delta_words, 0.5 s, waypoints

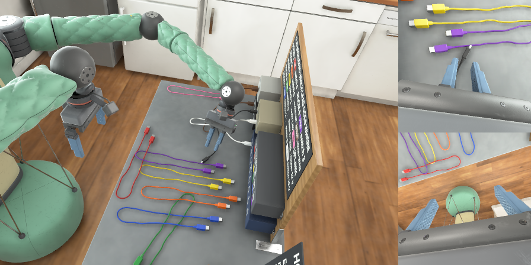R -233 594 534, 0 100 0, -23 0 -97, 110. L 117 850 746, -28 82 -50, -88 0 48, 26. Camera 902, 6 72 69, 100 -8 0

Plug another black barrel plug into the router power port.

R left 1 L left 15 down 36 near 23 tipaway 0
